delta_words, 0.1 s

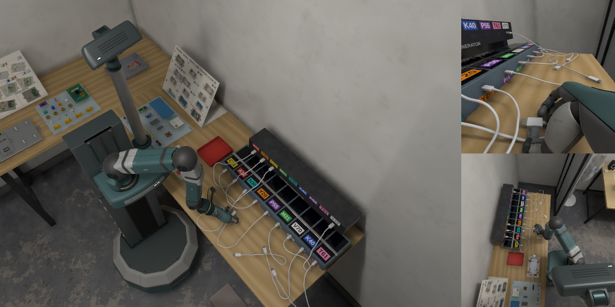R -33 1705 820, 52 74 42, 60 3 -80, 11, tips 18 28 106, 18 65 107, 6 43 74. Base. Camera 1703, -2 82 57, 100 3 0

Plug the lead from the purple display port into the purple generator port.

R down 1 tipaway 0 close 7t499505500i500496501m500500499
